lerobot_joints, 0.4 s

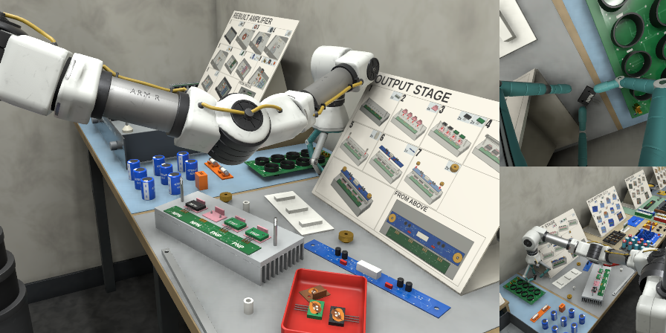R joints 71 24 -37 52 -137 102 169, 742 -236 767, 2 -2 -100, 93 37 2, 45, tips 0 -29 167, 25 14 167, -25 14 167. Torso joints 250. Base. Camera -59 -1003 1246, 55 75 -36, 80 -59 0
{"j1.pos": 71.4, "j2.pos": 23.5, "j3.pos": -36.7, "j4.pos": 51.9, "j5.pos": -137.3, "j6.pos": 102.3, "j7.pos": 168.7, "grip.pos": 26, "thumb_x.pos": 0.0, "thumb_y.pos": -28.7, "thumb_z.pos": 167.5, "index_x.pos": 24.9, "index_y.pos": 14.1, "index_z.pos": 167.3, "middle_x.pos": -25.2, "middle_y.pos": 14.2, "middle_z.pos": 167.4, "t1.pos": 249.9, "forward.pos": 0.0, "left.pos": 0.0, "turn_left.pos": 0.0}

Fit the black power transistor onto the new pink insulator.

{"j1.pos": 71.1, "j2.pos": 23.5, "j3.pos": -36.8, "j4.pos": 51.5, "j5.pos": -137.4, "j6.pos": 101.7, "j7.pos": 168.5, "grip.pos": 25, "thumb_x.pos": 0.0, "thumb_y.pos": -28.6, "thumb_z.pos": 167.5, "index_x.pos": 25.0, "index_y.pos": 14.1, "index_z.pos": 167.3, "middle_x.pos": -25.3, "middle_y.pos": 14.2, "middle_z.pos": 167.4, "t1.pos": 250.0, "forward.pos": 0.0, "left.pos": -0.1, "turn_left.pos": 0.0}
